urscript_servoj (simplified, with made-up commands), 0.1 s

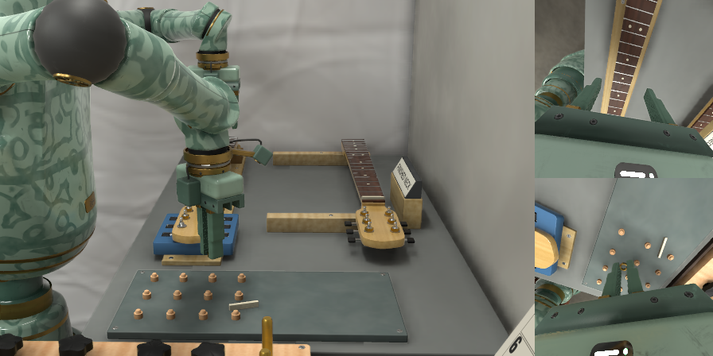R joints 113 47 -124 124 -115 77 -166, 389 -209 66, 1 0 -100, 63 -78 1, 12. L joints 80 76 -71 134 128 -117 6, 343 313 141, 0 1 -100, 100 0 0, 75. Torso joints 339. Base. Camera 502 -1183 469, -3 96 -29, 100 3 -1
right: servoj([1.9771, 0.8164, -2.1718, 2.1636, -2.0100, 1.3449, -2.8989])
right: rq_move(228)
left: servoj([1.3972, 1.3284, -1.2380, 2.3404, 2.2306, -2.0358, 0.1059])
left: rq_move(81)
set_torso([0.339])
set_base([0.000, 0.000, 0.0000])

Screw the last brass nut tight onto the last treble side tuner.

right: servoj([1.9644, 0.6849, -2.1320, 2.2061, -1.9992, 1.3389, -2.8926])
right: rq_move(255)
left: servoj([1.3953, 1.3288, -1.2379, 2.3398, 2.2282, -2.0332, 0.1034])
